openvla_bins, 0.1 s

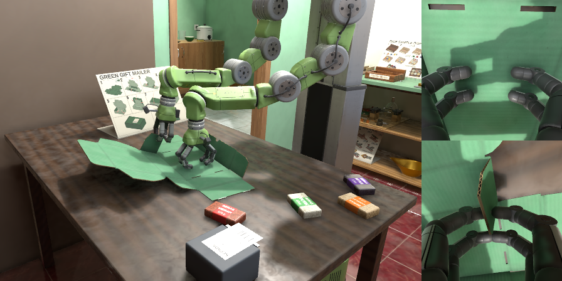R -193 5 1367, -18 95 26, -36 -31 88, 0, tips 19 -8 131, 18 7 132, -18 5 129, -18 -5 129. L -55 93 1293, -2 94 35, -87 16 -47, 48, tips 18 31 131, 18 -33 130, -18 -32 130, -18 31 130. Base. Camera 544, 2 -94 -35

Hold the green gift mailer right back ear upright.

132 130 127 125 140 133 0 128 128 128 128 128 128 128 128 128 128 128 128 128 128 128 128 128 128 96 128 128 128 128 128 128 128 128 128 128 128 128 128 128 128
